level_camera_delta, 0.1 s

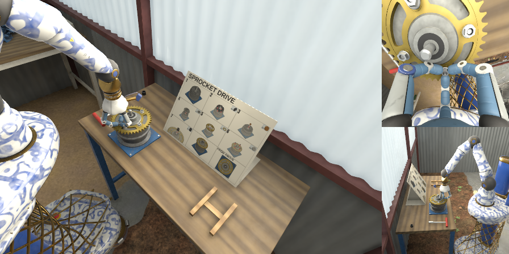R -242 640 612, 0 100 1, -6 1 -100, 12, tips 0 -14 132, 12 7 132, -12 7 132. Base. Camera 756, 5 72 69, 100 -7 0

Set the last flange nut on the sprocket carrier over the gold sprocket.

R501500500500500500488t500502499i495497497m504498498 B500500500
